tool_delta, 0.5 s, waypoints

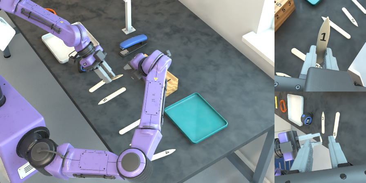R -24 1168 1177, -41 70 58, 63 68 -38, 34. L -113 1251 1224, 59 75 -30, -44 -2 -90, 19. Camera 2189, 0 74 68, 100 0 0

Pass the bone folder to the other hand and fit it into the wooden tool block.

R497492515506501497500 L502491496500506504495
